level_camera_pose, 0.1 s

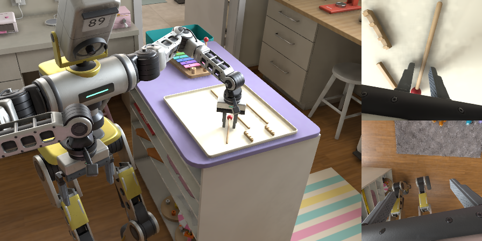R -215 701 692, 0 100 0, -77 0 -63, 110. L 217 919 1283, 0 100 5, -99 0 16, 30. Base. Camera 1719, 1 58 82, 100 -2 0
R446675423500600500423500437110 L554730571500600505401500516030 B500500500

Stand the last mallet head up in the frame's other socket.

L554727571500600503401500516030
